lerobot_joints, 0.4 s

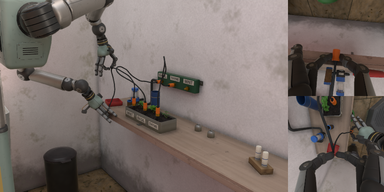R joints 111 -16 -112 75 -68 11 -3, 543 161 1086, 27 1 -96, -96 -10 -27, 3, tips 0 -13 134, 23 80 144, 0 7 136, -23 81 144. L joints 9 37 -53 109 4 -63 -32, 499 144 817, 59 -3 -81, 1 100 -3, 12, tips 0 16 144, 23 -90 139, 0 -14 146, -23 -97 134. Torso joints 837. Base. Camera -208 -1298 1349, 54 80 -25, 83 -56 1
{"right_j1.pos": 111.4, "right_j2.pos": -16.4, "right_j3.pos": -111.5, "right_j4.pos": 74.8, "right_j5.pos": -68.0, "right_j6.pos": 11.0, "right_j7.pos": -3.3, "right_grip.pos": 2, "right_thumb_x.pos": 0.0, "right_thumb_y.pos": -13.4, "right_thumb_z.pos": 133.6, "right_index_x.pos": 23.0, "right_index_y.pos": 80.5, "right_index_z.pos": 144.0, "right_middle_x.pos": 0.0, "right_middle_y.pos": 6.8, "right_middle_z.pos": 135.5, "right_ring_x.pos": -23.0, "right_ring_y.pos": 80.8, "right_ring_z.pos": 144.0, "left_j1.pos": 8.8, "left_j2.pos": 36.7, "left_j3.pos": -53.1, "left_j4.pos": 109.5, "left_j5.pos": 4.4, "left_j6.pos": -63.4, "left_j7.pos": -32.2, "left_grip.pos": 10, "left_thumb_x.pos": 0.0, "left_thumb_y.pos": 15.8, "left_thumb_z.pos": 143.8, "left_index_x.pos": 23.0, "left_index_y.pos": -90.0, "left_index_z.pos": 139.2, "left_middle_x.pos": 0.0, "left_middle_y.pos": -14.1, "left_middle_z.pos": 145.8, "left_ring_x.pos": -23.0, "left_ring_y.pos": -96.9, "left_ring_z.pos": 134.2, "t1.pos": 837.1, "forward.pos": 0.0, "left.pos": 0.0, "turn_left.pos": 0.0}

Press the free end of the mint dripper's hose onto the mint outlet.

{"right_j1.pos": 111.3, "right_j2.pos": -16.4, "right_j3.pos": -111.6, "right_j4.pos": 74.5, "right_j5.pos": -68.0, "right_j6.pos": 11.1, "right_j7.pos": -3.5, "right_grip.pos": 100, "right_thumb_x.pos": 0.0, "right_thumb_y.pos": -85.5, "right_thumb_z.pos": 140.5, "right_index_x.pos": 23.0, "right_index_y.pos": 101.9, "right_index_z.pos": 129.8, "right_middle_x.pos": 0.0, "right_middle_y.pos": 73.6, "right_middle_z.pos": 146.8, "right_ring_x.pos": -23.0, "right_ring_y.pos": 102.2, "right_ring_z.pos": 129.0, "left_j1.pos": 9.0, "left_j2.pos": 36.5, "left_j3.pos": -53.1, "left_j4.pos": 109.1, "left_j5.pos": 4.5, "left_j6.pos": -63.8, "left_j7.pos": -32.2, "left_grip.pos": 0, "left_thumb_x.pos": 0.0, "left_thumb_y.pos": -9.8, "left_thumb_z.pos": 129.7, "left_index_x.pos": 23.0, "left_index_y.pos": -80.6, "left_index_z.pos": 143.8, "left_middle_x.pos": 0.0, "left_middle_y.pos": 25.9, "left_middle_z.pos": 119.8, "left_ring_x.pos": -23.0, "left_ring_y.pos": -89.0, "left_ring_z.pos": 139.3, "t1.pos": 836.9, "forward.pos": 0.0, "left.pos": -0.1, "turn_left.pos": 0.0}
